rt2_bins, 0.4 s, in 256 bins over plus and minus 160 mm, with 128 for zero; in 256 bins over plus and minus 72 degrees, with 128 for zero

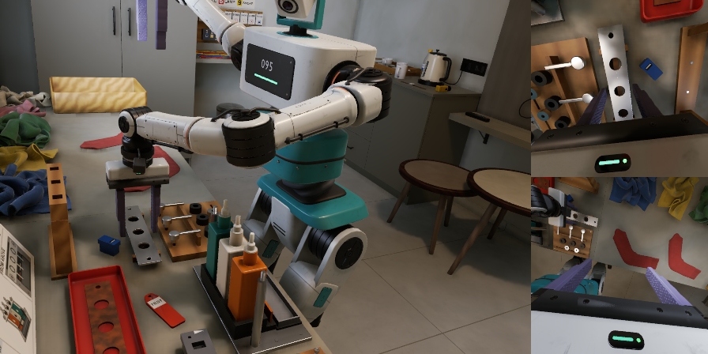R 330 -282 1194, 0 0 -100, 0 -100 0, 128. L 458 -5 808, 0 0 -100, 99 -12 0, 61. Base. Camera 745 886 1362, -53 -75 -40, -84 54 10

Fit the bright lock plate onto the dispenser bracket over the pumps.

0 128 128 128 128 128 128 0 128 128 127 128 128 128 133 128 128 128
